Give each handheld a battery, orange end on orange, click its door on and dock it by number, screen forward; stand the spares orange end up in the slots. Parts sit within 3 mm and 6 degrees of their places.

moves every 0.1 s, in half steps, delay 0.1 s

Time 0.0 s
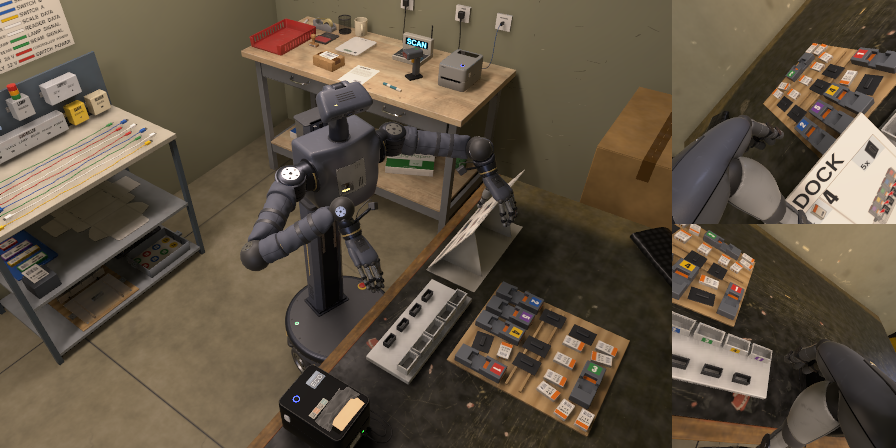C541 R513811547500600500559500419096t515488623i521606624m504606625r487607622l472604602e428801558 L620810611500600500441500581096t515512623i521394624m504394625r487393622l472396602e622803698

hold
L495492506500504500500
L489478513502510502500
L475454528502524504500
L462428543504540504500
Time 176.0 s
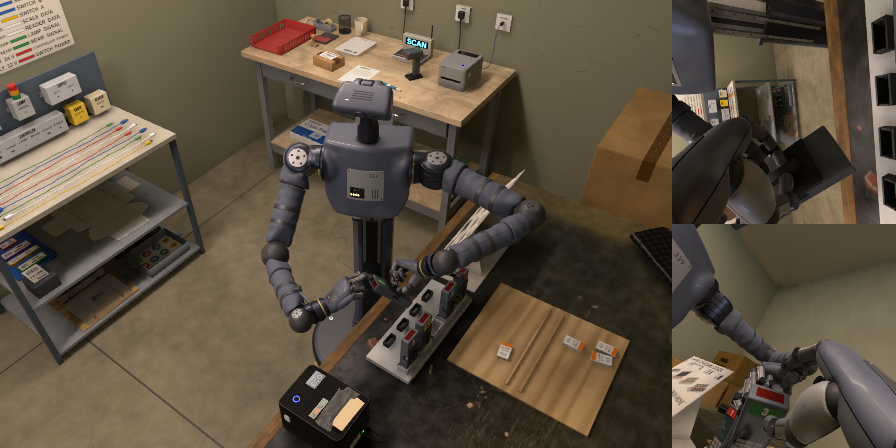C541 R511817541582536544537407507045t515517625i523577626m507577625r490540566l479539559e437829587 L534830548437574475523487404004t518467607i518443609m507455563r489457556l478458551e635779573

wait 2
R508502503500498498500
R516504505500496498500
R525508508500496498500
R531510511498496498500
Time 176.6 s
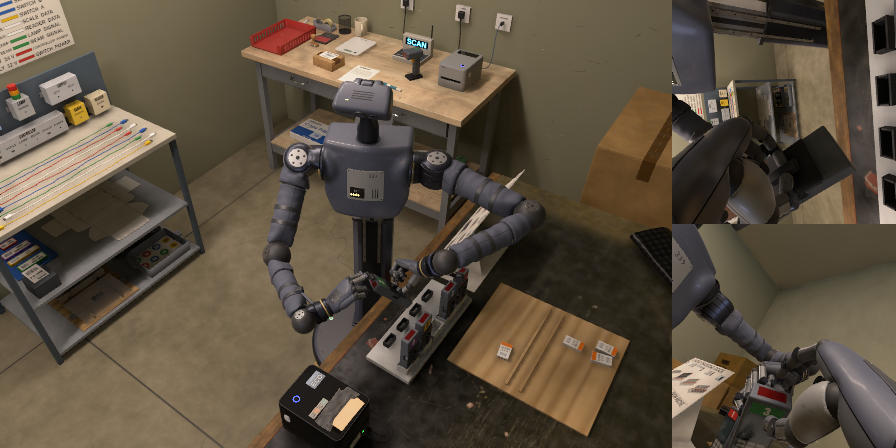C541 R513818541582535546536407507045t515517625i523577626m507577625r490540566l479539559e439829587 L534830548437574475523487404004t518467607i518443609m507455563r490457556l478458551e635779573

R529512513
R523508512500498498500t500505500i500495500m500496500
R515506509t500506500m500495500
R509504507t500506500i500494500m500495500
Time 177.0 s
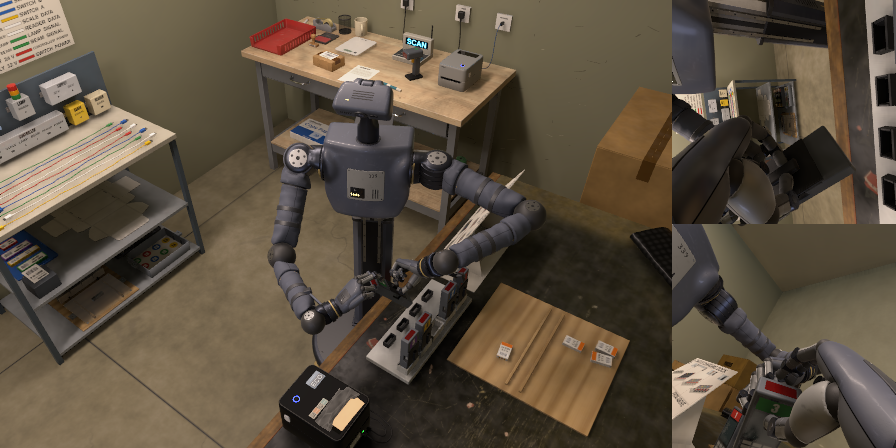C541 R519820544581534547534406508040t515519625i523575626m507575625r490540566l479539559e442830587 L534830548437574475523487404004t518467607i518443609m507455563r489457556l478458551e635779573

Rt500505500i500494500m500495500
R502500502t500505500i500494500m500495500
Rt500505500i500494500m500495500
Rt500500499i500499500m500495500
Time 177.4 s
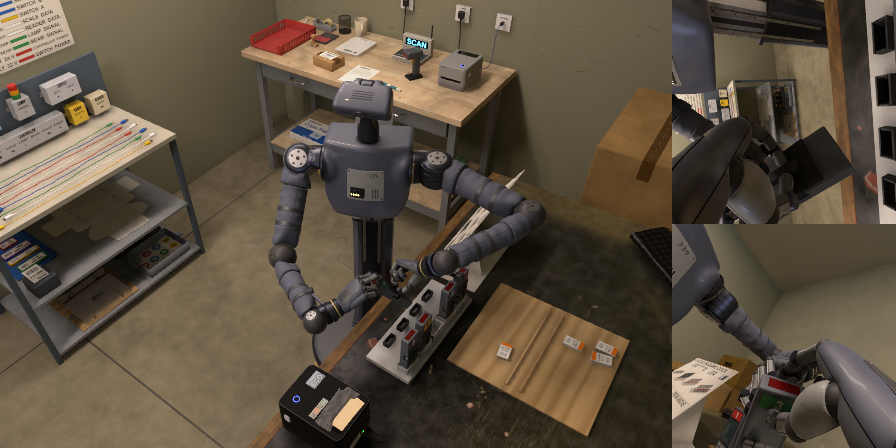C541 R520821544581534547534406508029t515525625i524568626m507569625r490540566l479539559e443831588 L534830548437574475523487404004t518467607i518443609m507455563r489457556l478458551e635779573

Rm500498500
Rt501517496i499492498m499494498r500500499l500501499
Rt503532489i498484495m499488494r500500497l500500498
Rt505541483i498479493m499483492l501500497
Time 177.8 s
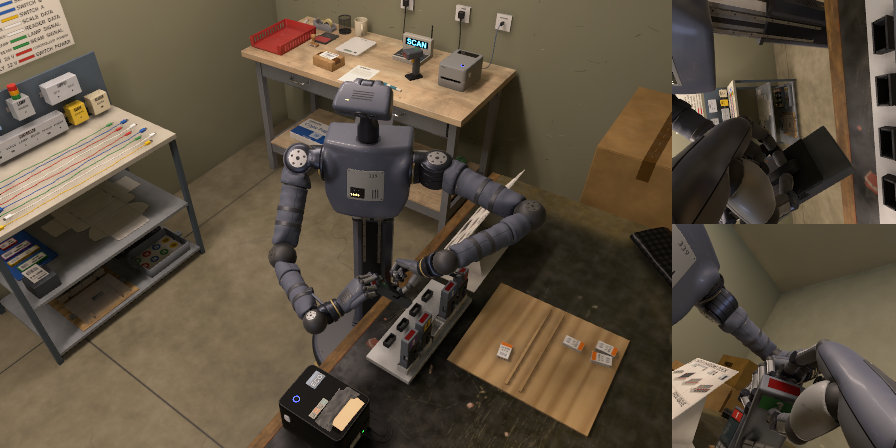C541 R520821544581534547534406508025t515526624i523566626m506566625r490540565l479539559e443831588 L534830548437574475523487404004t518467607i518443609m507455563r490457556l478458551e635779573

Rr500500497l501500497
Rr500500497
Rr500500497l500500498
Rr500500497l500500498
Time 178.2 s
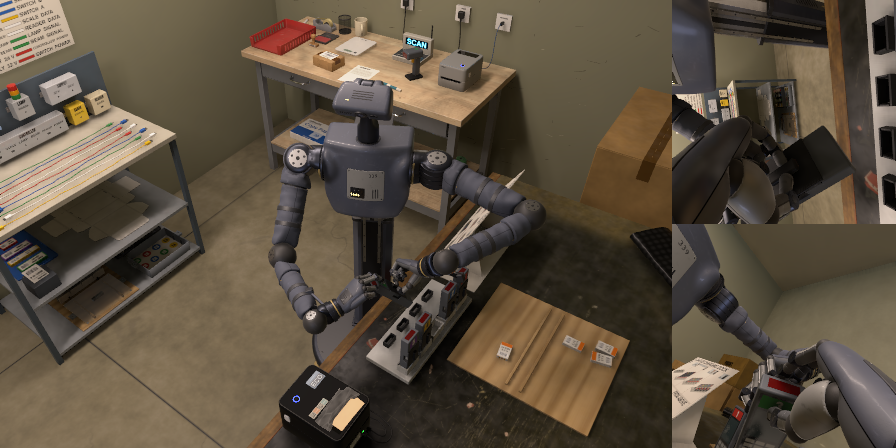C541 R520821544581534547535407508023t515527624i525565626m506566625r490540562l479539555e443831588 L534830548437574475523487404004t518467607i518443609m507455563r489457556l478458551e635779573

hold
R502496500r500501497l500501498
hold
hold
Ri496480492r499501498l500501499
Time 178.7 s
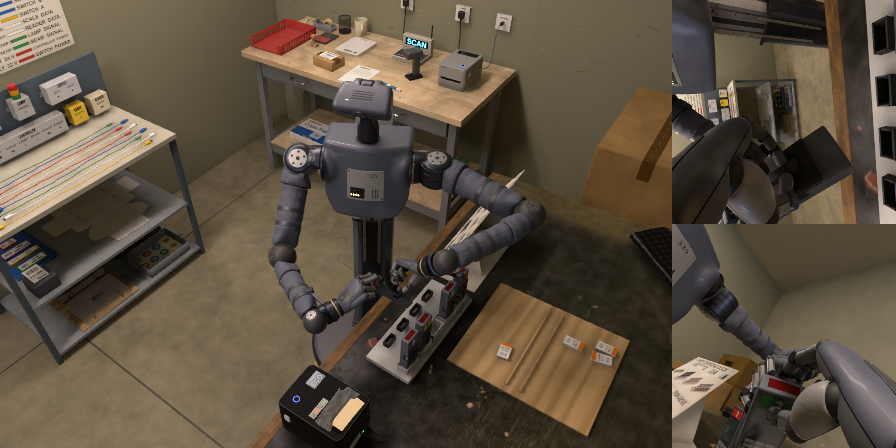C541 R520821544581535547535407508023t515527624i525565626m506566625r491541558l479540553e443831587 L534830548437574475523487404004t518467607i518443609m507455563r489457556l478458551e635779573

hold
L500498500
hold
Rr500501499l500501499
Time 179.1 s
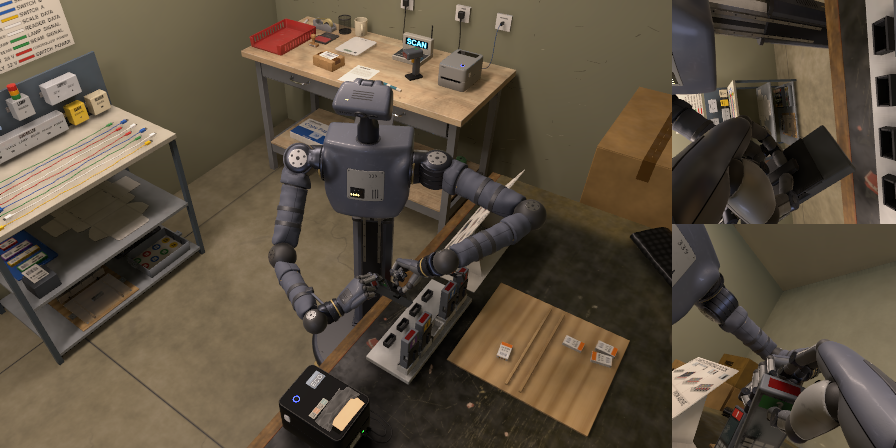C541 R520821544581535547535407508023t515527624i523565625m506566625r490542556l478541552e443831587 L534829548437574475523487404004t518467607i518443609m507455563r490457556l478458551e635779573

hold
L498502502t500485492i503516488
Lt500493497i502508496
L498504502500500502500t500501500i499500500
Lt499502500i499498500
Lt500504501i499496500
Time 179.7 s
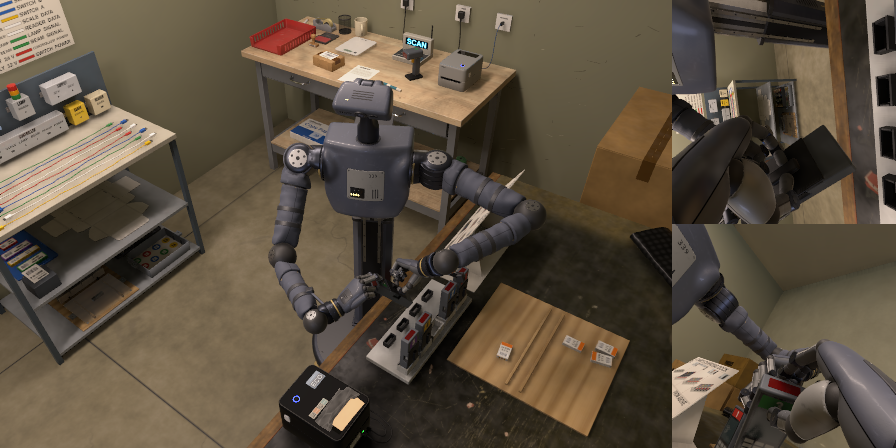C541 R520821544581535547535407508023t515527624i523565625m506565625r490543556l478542551e443831587 L534830548437573475523487404004t518467607i519443609m507455563r489457556l478458551e635779573

Lt500505501i500496500
Lt500508500i499489500m500501504r500501502l500501501
R504496500500500502500 L504494502t499508500i498489500m500501506r500502506l501503503
R510496501501500510500 L510486505500500498500t499506500i498490500m500500506r500501504l501503504
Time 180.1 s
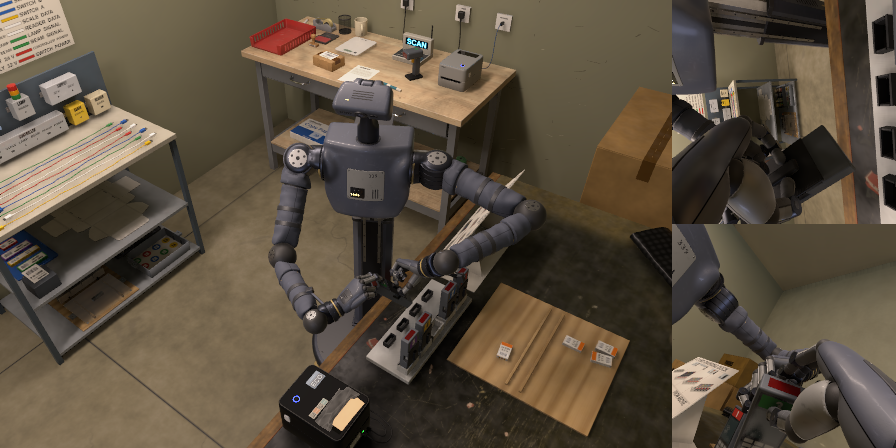C541 R520821544581535547535407508023t515527624i523565625m506565625r490543556l478542551e443831587 L534830548437573475523487404012t518473607i518438608m507455564r490457556l478458551e635779573

R524494498504500522500 L524468506502496498500t499501499m500500506r501503504l501502506
R538492497507502535500 L537448507506490497500t500496499i500501500m500501505r501502504
R553490497508506547500 L550422501512474495500i500503500m500501504l500500503
R561492495507512553500 L561402493521458494500i500504500r500500502l500500502
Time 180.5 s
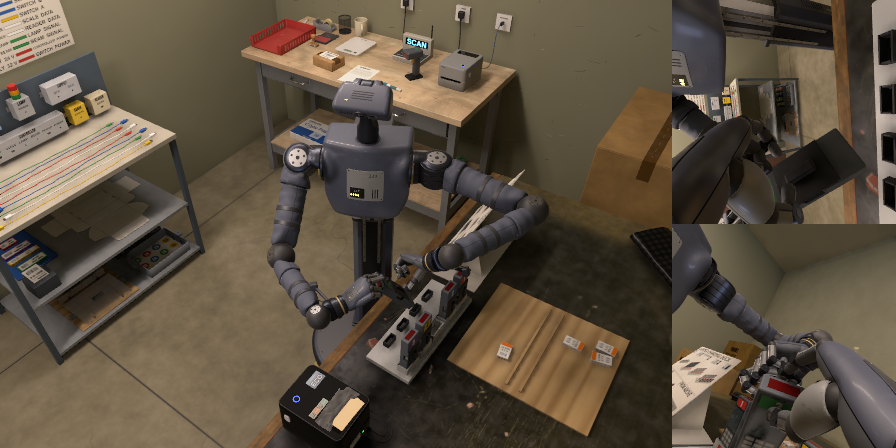C541 R525820544575546548550413506023t515527624i523565625m506565624r490543556l478542551e442828585 L539823549439575474526489404020t517477606i517429608m507456572r490461562l479461557e638777578

R565494494507522551500e484458472 L568392486527442490500i500502500r499500502
R565500496506532547500 L570392478533432489500l500500501
R563506496504542541500 L566402476533432489500r500499501
R562510498503550532500 L560418477531436489500r500499501
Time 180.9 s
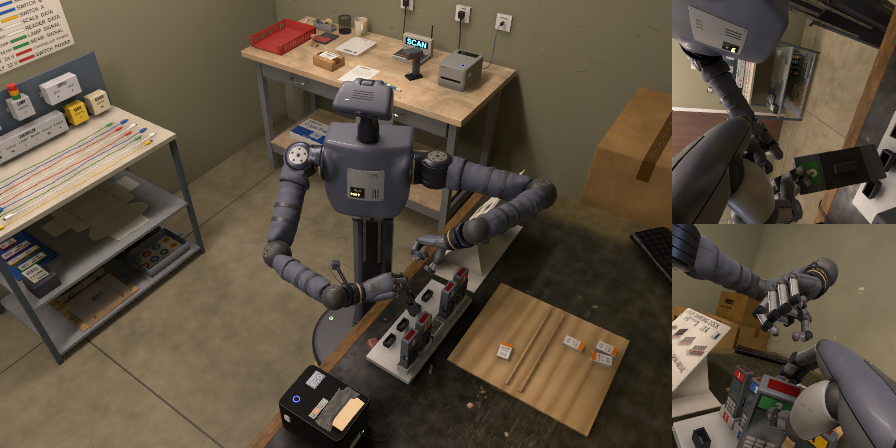C541 R538820543559569542578438492023t515527624i523564625m506565624r490543556l478542551e440819579 L554802546455584468562503421015t517474606i517432608m507456574r490461565l479461559e646771590

R558512497502556520500 L544444482525452492500
R552512499501556512500 L527468488516470495500
R544514498499552506500 L515486493508484497500
R538514501500546500500 L506494497502492498500
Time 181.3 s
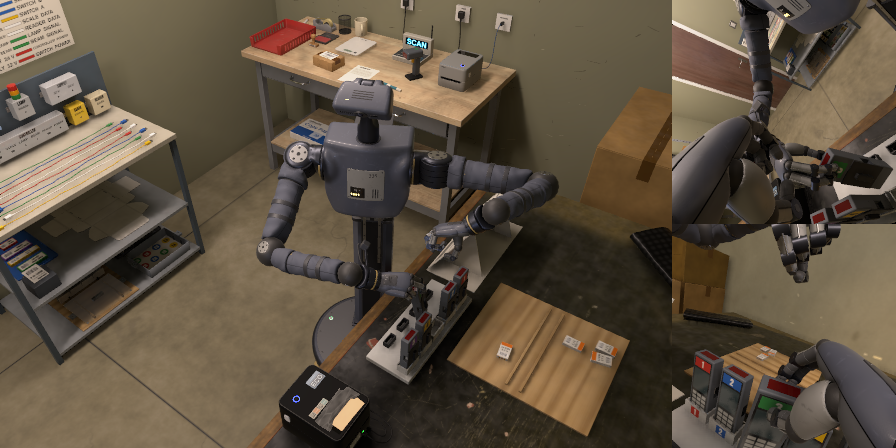C541 R550824541557579522579453461023t515527624i523564625m506565624r490543556l478542551e435814577 L564789542471591471585511449015t517474606i517432608m507456574r490460566l478461559e648769595

R534512503500540498500
R526508502500530498500
R516502499498520498500
R506500501498510498500
